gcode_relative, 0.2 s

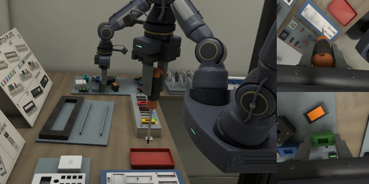R 477 -373 62, 0 0 -100, 3 100 0, 45. L 364 251 281, 0 0 -100, -79 -61 1, 33. Base. Camera 481 869 529, -12 -91 -38, -99 10 7

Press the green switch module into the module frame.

T1 G91 G1 X-8.1 Y16.2 Z32.4 A0.0 B0.1 C-6.7 S35.5
T2 G91 G1 X0.0 Y-0.3 Z0.1 A0.0 B0.0 C0.0 S0.0
